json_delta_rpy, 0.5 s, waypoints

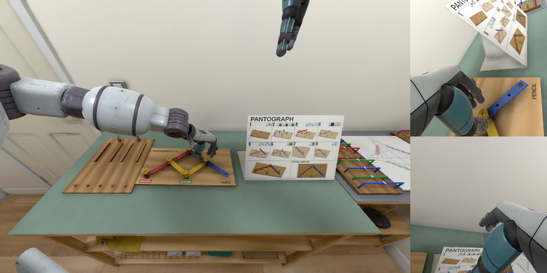R 689 -14 528, 0 0 -100, 99 -11 0, 119, tips 21 -14 152, 30 130 154, 6 130 155. L 635 185 81, -1 -1 -100, -86 51 0, 31, tips 22 -32 153, 34 -84 155, 9 -84 155. Base. Camera 210 30 570, 72 27 -63, 35 -94 0

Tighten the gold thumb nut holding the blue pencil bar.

{"right": {"position": {"x": 0.3, "y": -0.2, "z": -0.4}, "rotation": {"roll": 0.1, "pitch": -0.1, "yaw": 0.1}, "thumb": {"thumb_x": -0.1, "thumb_y": 0.1, "thumb_z": 0.0}, "index": {"index_x": 0.0, "index_y": -0.1, "index_z": 0.0}, "middle": {"middle_x": 0.0, "middle_y": -0.1, "middle_z": 0.0}}, "left": {"position": {"x": -0.8, "y": 1.9, "z": -11.1}, "rotation": {"roll": 0.7, "pitch": -0.3, "yaw": -0.1}, "grip": 0.23, "thumb": {"thumb_x": 0.0, "thumb_y": -4.0, "thumb_z": -1.0}, "index": {"index_x": -1.0, "index_y": 2.0, "index_z": -1.0}, "middle": {"middle_x": 0.0, "middle_y": 2.0, "middle_z": -1.0}}, "base": {"forward": -0.1, "left": 0.0, "turn_left": 0.0}}
